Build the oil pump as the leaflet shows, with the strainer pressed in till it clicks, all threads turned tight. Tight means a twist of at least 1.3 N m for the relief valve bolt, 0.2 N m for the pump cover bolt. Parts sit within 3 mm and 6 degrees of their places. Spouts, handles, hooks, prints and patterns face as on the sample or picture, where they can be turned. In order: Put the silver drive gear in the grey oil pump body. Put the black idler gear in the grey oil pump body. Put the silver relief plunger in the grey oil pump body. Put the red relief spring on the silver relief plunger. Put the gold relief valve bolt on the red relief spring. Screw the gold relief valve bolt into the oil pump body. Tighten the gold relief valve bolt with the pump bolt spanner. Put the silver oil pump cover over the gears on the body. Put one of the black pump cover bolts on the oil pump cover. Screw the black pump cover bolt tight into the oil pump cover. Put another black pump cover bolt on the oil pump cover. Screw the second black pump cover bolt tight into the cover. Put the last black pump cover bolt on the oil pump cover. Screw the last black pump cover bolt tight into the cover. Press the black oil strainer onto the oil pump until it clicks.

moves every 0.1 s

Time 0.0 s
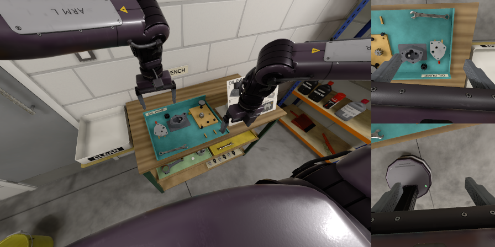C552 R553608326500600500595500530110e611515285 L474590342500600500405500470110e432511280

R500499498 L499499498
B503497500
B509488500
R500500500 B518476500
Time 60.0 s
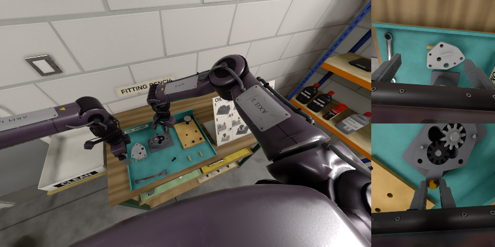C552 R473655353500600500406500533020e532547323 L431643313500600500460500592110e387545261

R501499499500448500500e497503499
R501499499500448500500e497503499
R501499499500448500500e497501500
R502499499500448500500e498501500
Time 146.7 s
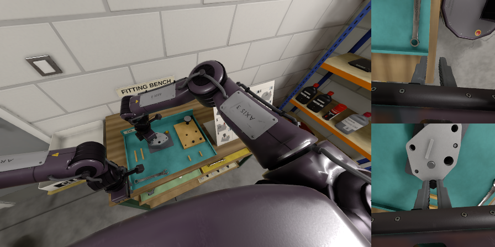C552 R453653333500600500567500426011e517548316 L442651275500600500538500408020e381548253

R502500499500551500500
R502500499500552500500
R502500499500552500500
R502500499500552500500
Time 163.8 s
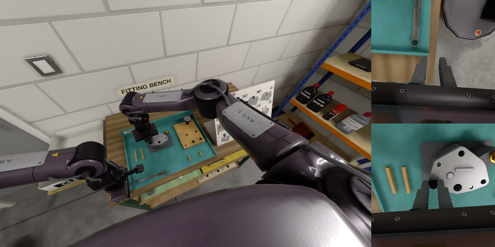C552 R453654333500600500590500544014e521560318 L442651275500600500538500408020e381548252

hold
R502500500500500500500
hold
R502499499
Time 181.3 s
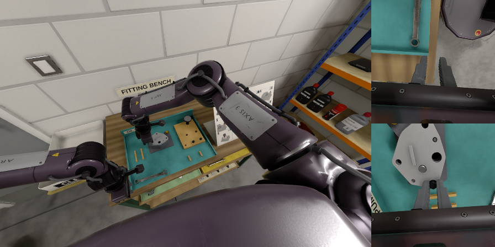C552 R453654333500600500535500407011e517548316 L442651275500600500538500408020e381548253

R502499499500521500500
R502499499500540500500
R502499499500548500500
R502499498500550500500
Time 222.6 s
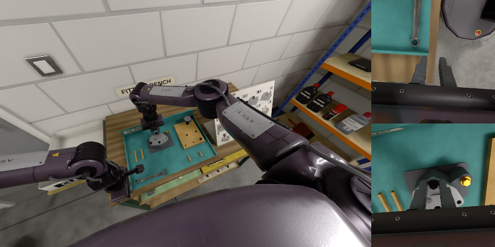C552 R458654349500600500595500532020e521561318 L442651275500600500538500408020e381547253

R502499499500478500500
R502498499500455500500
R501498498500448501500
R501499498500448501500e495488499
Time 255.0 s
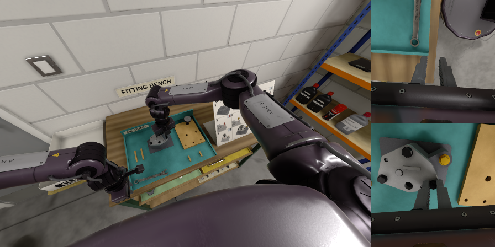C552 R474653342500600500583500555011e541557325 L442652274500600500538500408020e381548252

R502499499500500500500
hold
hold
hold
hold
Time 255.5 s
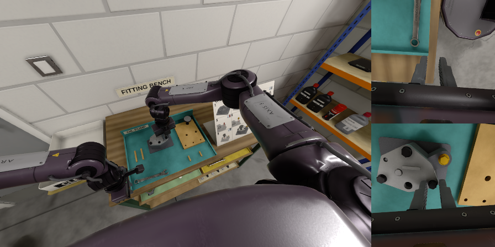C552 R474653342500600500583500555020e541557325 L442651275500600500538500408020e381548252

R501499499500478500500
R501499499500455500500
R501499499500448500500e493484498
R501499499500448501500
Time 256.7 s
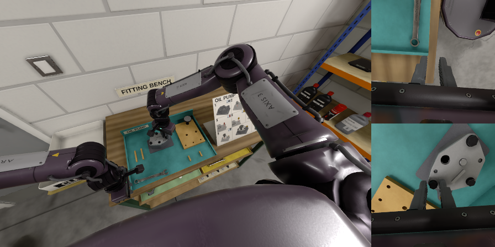C552 R474653342500600499405500530020e534542323 L442651275500600500538500408020e381548252

R501500499501448500500e499503500
R501500499500448500500e498504500
R501499499500448500500e499501500
R501499499500448501500e499501500
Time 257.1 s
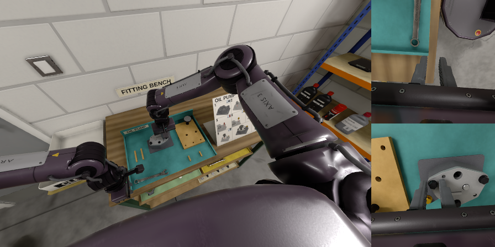C552 R474653342500600500412500452020e534542323 L442651275500600500538500408020e381548252

R502499499500448500500e499502500
R502499499500448500500e499503500
R501500499500448500500e497500499
R501499499500448501500e497499499
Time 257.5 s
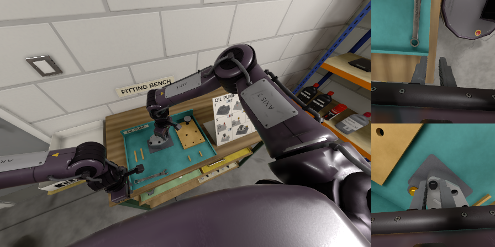C552 R474653342500600500474500404020e534542323 L442651275500600500538500408020e381548252

R501499499500448500500e499502500
R501499500500448500500e499502500
R501500500500448500500e499502500
R501499499500448500500e499502500
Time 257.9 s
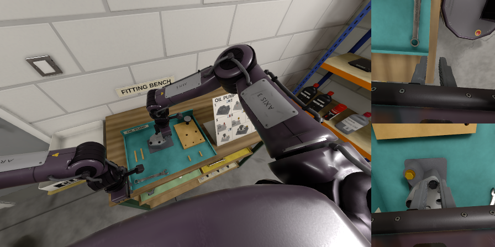C552 R474653342500600500551500414020e534542323 L442651275500600500538500408020e381548252

R502499499500448500500
R502499499500451500500
R501499499500470501500
hold
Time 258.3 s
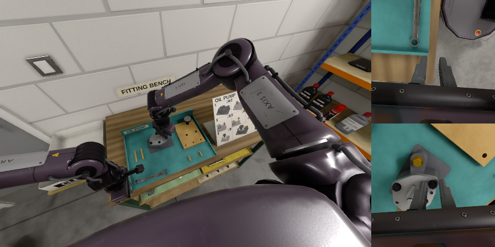C552 R474653342500600500589500455020e532539322 L442651275500600500538500408020e381548253

R501499500500499500500
R501499500500500500480
hold
hold
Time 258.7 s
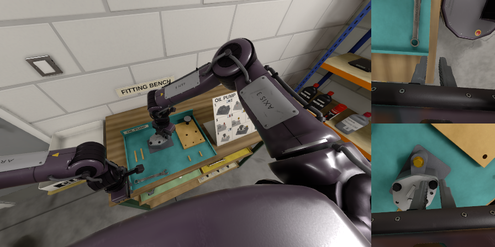C552 R474653342500600500590500456020e532538322 L442651275500600500538500408020e381548252

hold
hold
hold
R501499499500504500500
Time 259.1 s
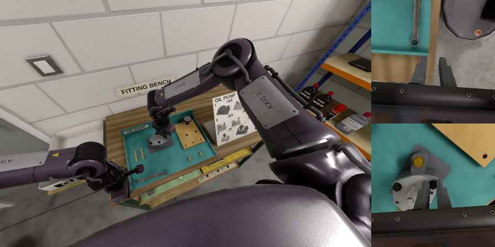C552 R474653342500600500590500455011e532538322 L442651275500600500538500408020e381548252

R501500499500522500500
R501500499500542500500
R501500499500551500500
R501500499500552500500
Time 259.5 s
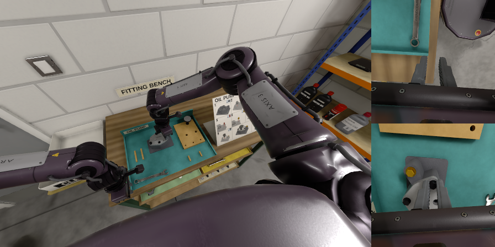C552 R474653342500600500545500411011e535543323 L442651275500600500538500408020e381548252

R501500499500552500500
R501500499500552500500
R501500499500552500500
R501500499500552500500
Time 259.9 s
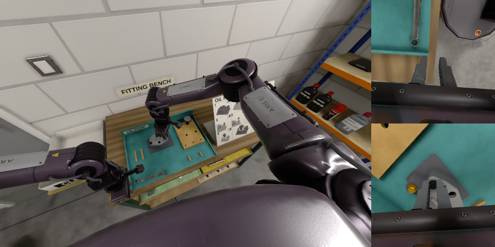C552 R474653342500600500477500403011e538550325 L442651275500600500538500408020e381548252

R501500499500552500500
R501500499500552500500
R501500499500552500500e502512499
R501500499500552500500e499504499
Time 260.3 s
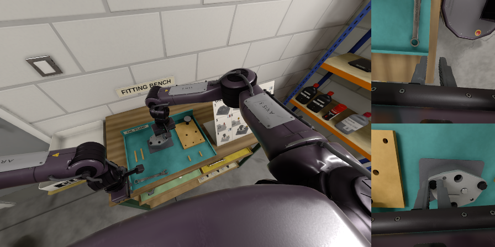C552 R474654342500600500409500459011e540557325 L442652275500600500538500408020e381548252

R501500499500552500500
R501500499500552500500e499501499
R502500499499552500500e497500500
R502500499499552500500e497501500
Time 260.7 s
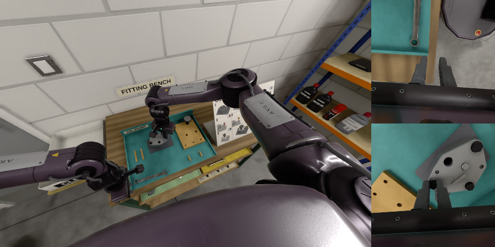C552 R474653342500600500404500527011e540557325 L442651275500600500538500408020e381548252

R502500499500552500500e497500500
R502500499500552500500e499500499
R502500499500552500500e499499499
R502500499500552500500e496501500
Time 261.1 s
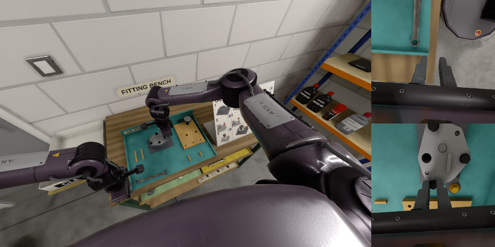C552 R474653342500600500462500593011e540556325 L442652275500600500538500408020e381548252

R502500499500552500500e497503500
R502500499500552500500e499500499
R502500499500552500500e497503500
R502500499500552500500e497502500
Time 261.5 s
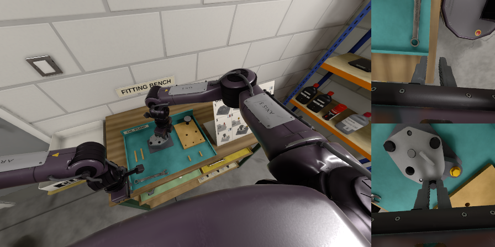C552 R474653342500600500540500591011e540556325 L442651275500600500538500408020e381547252

R502500499500552500500e499501499
R502500499500548500510e498499499
R502500499500530500509
hold
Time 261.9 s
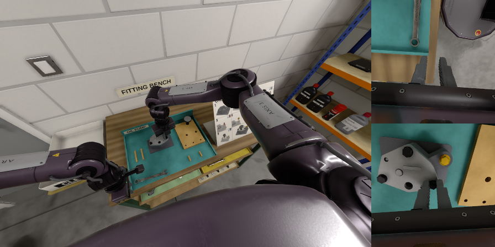C552 R474654342500600500583500555011e540557325 L442652275500600500538500408020e381548253

hold
R501499499500500500500
hold
hold
hold
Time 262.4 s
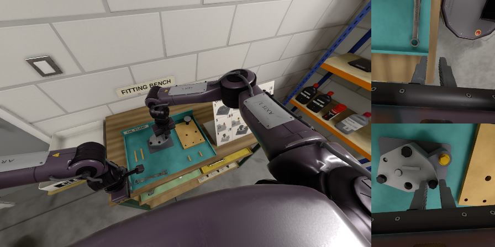C552 R474654342500600500583500555020e540557325 L442652275500600500538500408020e381548252

hold
R501499499500478501500
R501499499500455501500e494488501
R502499499500448500500
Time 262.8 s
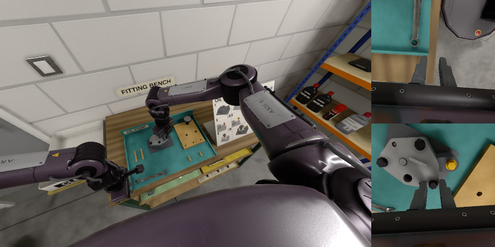C552 R474653342500600500552500586020e539554325 L442651274500600500538500408020e381548252

R501499499500448500500
R501499500500448500500e491486498
R501499500500448500500
R501499499500448500500e490485497
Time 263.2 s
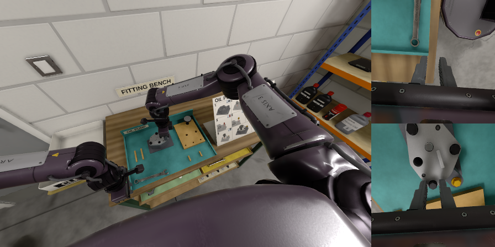C552 R474653342500600500484501599020e536548324 L442651275500600500538500408020e381548252

R502500499500448501500
R502499499500448501500
R502499499501449500500e493493497
R501499499501448500500e497500499
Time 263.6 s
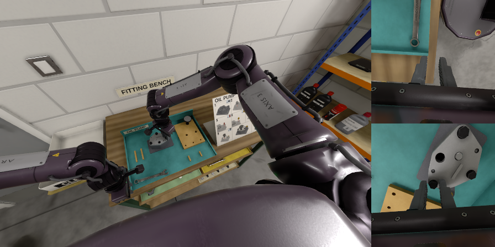C552 R474653342500600500413500549020e534542323 L442651275500600500538500408020e381548252

R501500499500448500500e499503500
R501499500500448500500e499501500
R501499499500448500500e497499499
R501500499500448500500e499502500
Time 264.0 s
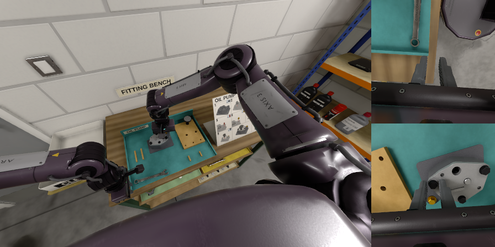C552 R474653342500600500404500470020e533542323 L442651275500600500538500408020e381548252

R501500499500448500500e499502500
R502499499500448500500e499502500
R502499499500448500500e499502500
R501499499500448501500e500500500
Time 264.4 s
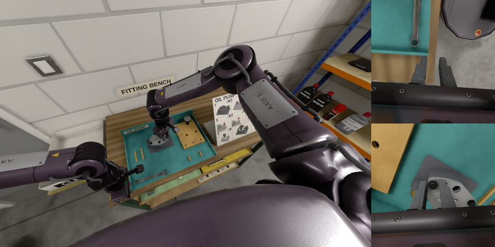C552 R474654342500600500455500411020e534542323 L442651275500600500538500408020e381548252

R501499499500448501500e500500500
R502499499500448500500e496501499
R501499500500448500500e496501499
R500499500500448500500e499502500
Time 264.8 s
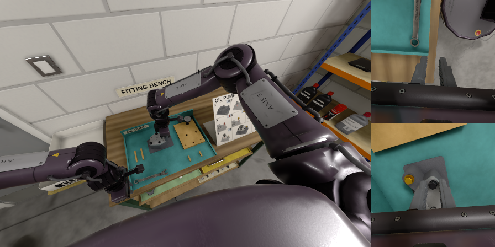C552 R474654342500600500533500406020e534541323 L442651275500600500538500408020e381548252

R501500499500448500500e499503500
R502500499500448500500e497499499
R502499499500451500500
R501499499500470501500
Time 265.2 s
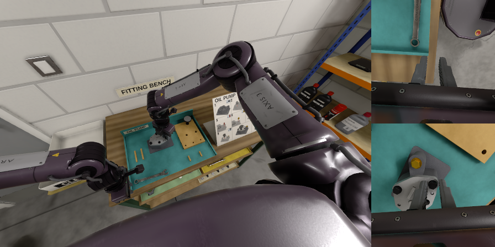C552 R474654341500600500585500448020e532540322 L442651275500600500538500408020e381548252

R501499499
R501499500500499500500
R501499500500500500480
hold
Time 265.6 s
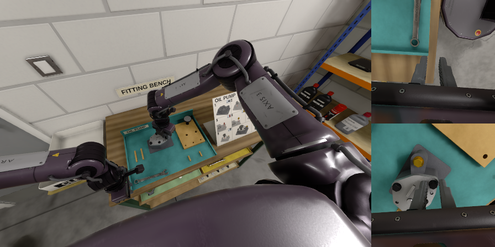C552 R474654342500600500590500456020e532539322 L442651275500600500538500408020e381548252

hold
hold
hold
hold
R502499499500504500500
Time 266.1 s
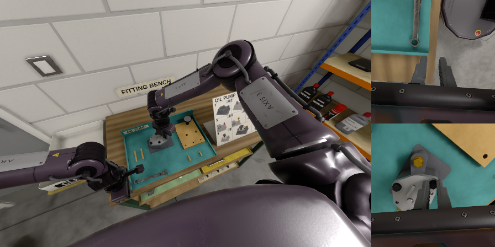C552 R474654342500600500590500455011e532539322 L442651275500600500538500408020e381548252

R501499499500522500500
R501500499500542500500
R501500499500551500500
R501500499500552500500
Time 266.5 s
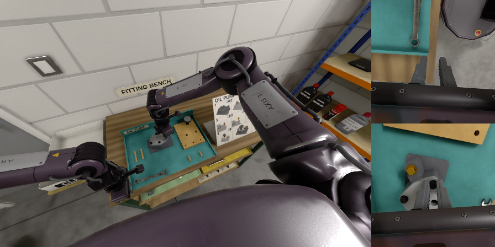C552 R474654342500600500554500416011e535544324 L442651275500600500538500408020e381548252

R501500499500552500500
R501499499500552500500
R502499499500552500500
R502499499500552500500
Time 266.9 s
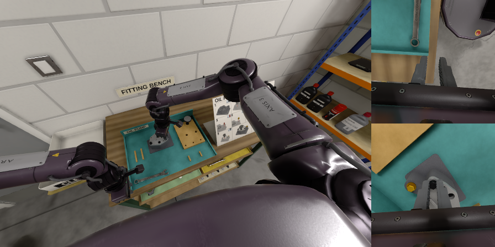C552 R474654342500600500486500401011e539551325 L442651274500600500538500408020e381548252

R501500499500552500500
R501500499500552500500
R501500499500552500500e501511499
R501500499499552500500e499504499
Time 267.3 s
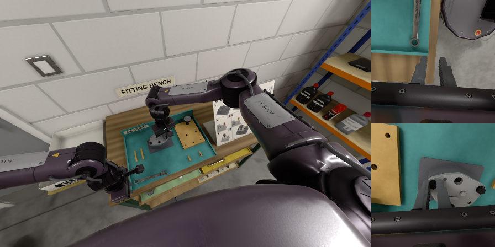C552 R473654342500600500414500450011e540557325 L442651275500600500538500408020e381548252

R502500499499552500500e496500500
R502500499500552500500e497501500
R502500499500552500500e497500500
R502499499500552500500e497501500
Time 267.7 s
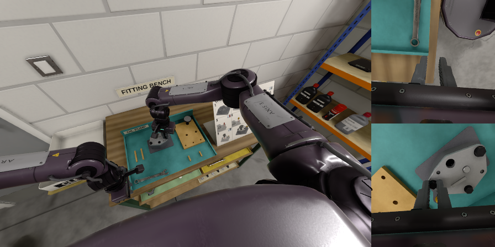C552 R474654342500600500404500527011e540557325 L442652275500600500538500408020e381548252

R502499499500552500500e497500500
R502499499499552500500e497501500
R501500499500552500500e498502499
R501500499500552500500e498502499
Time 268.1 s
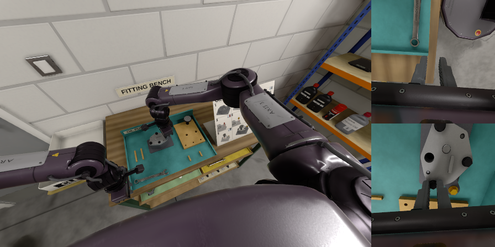C552 R474654342500600500453500588011e541557325 L442651275500600500538500408020e381548252

R502500499499552500500e496503500
R502500499499552500500e496501500
R502500499500552500500e497502500
R502500499500552500500e497502500
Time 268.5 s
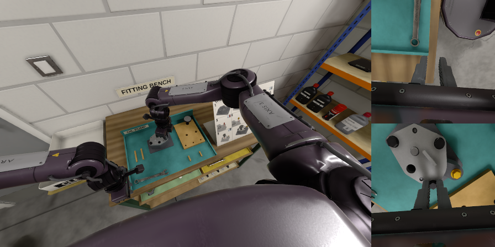C552 R474654342500600500531500595011e540557325 L442651275500600500538500408020e381548252

R502500499499552500500e499501499
R502499499499549500510e499500499
R502499499500530500509
R502499499500510500500
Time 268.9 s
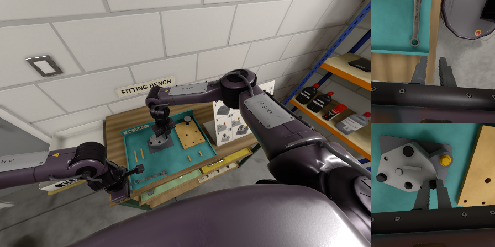C552 R474654342500600500583500556011e541557325 L442652275500600500538500408020e381548252

hold
R501499499
hold
hold
hold
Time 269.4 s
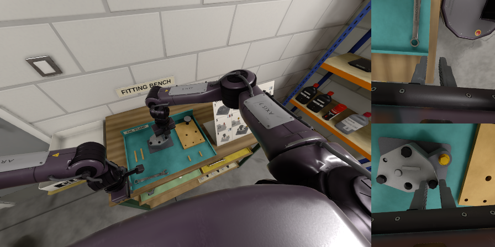C552 R474654342500600500583500555020e540557325 L442652275500600500538500408020e381548252

hold
R501499499500477500500
R501499499500455500500
R501499499500449501500e494486500
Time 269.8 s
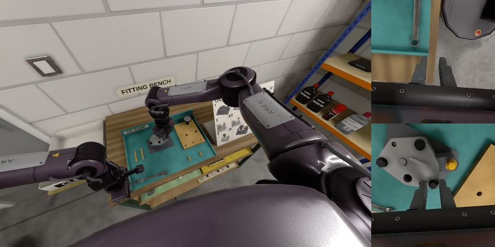C552 R473654342500600500552500585020e539555325 L442651275500600500538500408020e381548252

R501499499500448501500
R502499499500447500500
R502500499500448500500
R501500499500448500500e492485498
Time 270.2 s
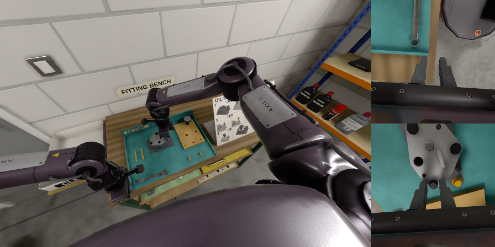C552 R474654342500600499484501599020e537549325 L442651275500600500538500408020e381548252

R501499500501448500500
R501498500500449501500
R501499499500448501500
R502500499500448500500e497496499
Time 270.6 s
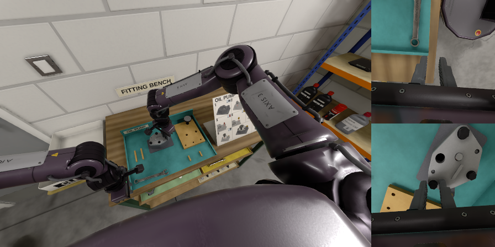C552 R474653342500600500412500548020e534542323 L442651275500600500538500408020e381548252

R501499499500448500500e498502500
R501499499500448500500e499501500
R501500499500448500500e499502500
R501500499500448500500e499503500
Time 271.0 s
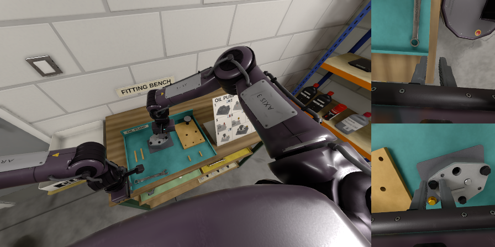C552 R474654342500600499404500471020e534543323 L442651275500600500538500408020e381548252

R501499499500448501500e500500500
R501499499500448501500e500499500
R502499499501448500500e497499499
R502500499501448500500e497499499
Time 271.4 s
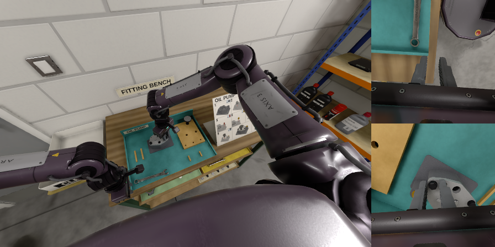C552 R474654341500600500455500411020e534542323 L442651275500600500538500408020e381548252

R501499500500448500500e499501500
R501499500500448500500e499502500
R501499499500448500500e499503500
R501499499500448500500e499503500
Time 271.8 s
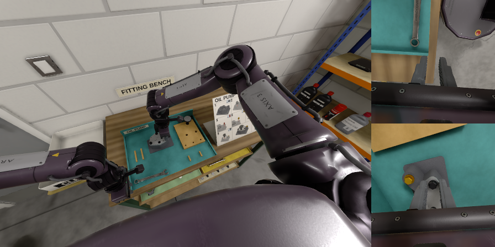C552 R474654342500600500533500406020e534542323 L442651275500600500538500408020e381548252

R501499499500448500500e497499499
R501500499500448500500
R501499499500451500500
R502499500500470500500
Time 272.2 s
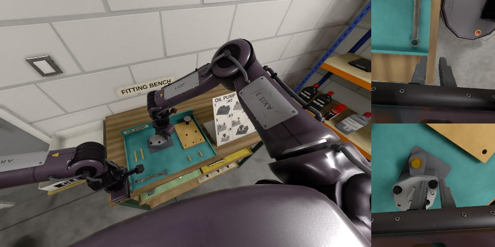C552 R474654342500600500588500453020e532539322 L442651275500600500538500408020e381548252

hold
hold
R501499499500500500480
hold
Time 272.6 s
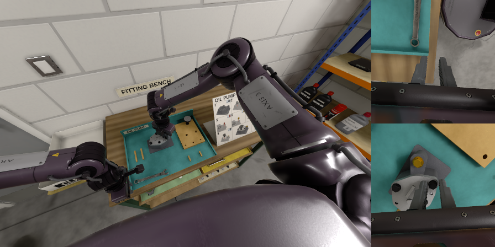C552 R474654342500600500590500456020e531538321 L442651275500600500538500408020e381548252

R501499499
hold
hold
hold
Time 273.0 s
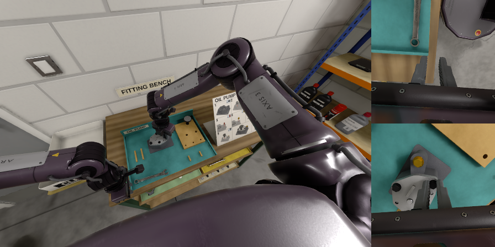C552 R474654342500600500590500455011e531538321 L442651275500600500538500408020e381548252

R502499499500504501500
R502499499500522501500
R501499499500542500500
R501500499500550500500
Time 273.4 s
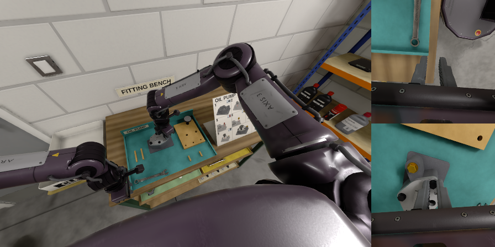C552 R474654342500600500562500422011e533541322 L442651274500600500538500408020e381548252

R502500499500551500500
R502499499500552500500
R502499499500552500500
R502499499500551500500
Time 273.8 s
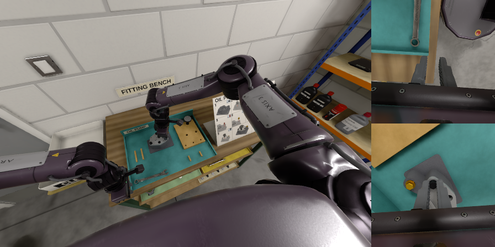C552 R474654341500600500497500400011e537548324 L442651274500600500538500408020e381548252

R502499499500552500500
R502499499500552500500
R502500499500551500500
R502500499500552500500
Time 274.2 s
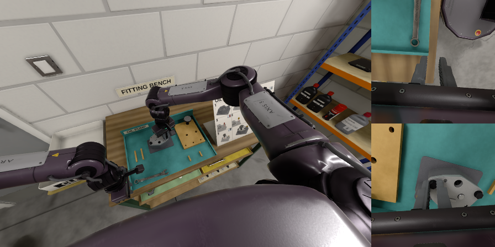C552 R474654342500600500426500432011e540555325 L442651274500600500538500408020e381548252

R502500499500552500500e501507499
R502500499500551500500
R502500499500551500500e497502500
R502500499500552500500e496500500
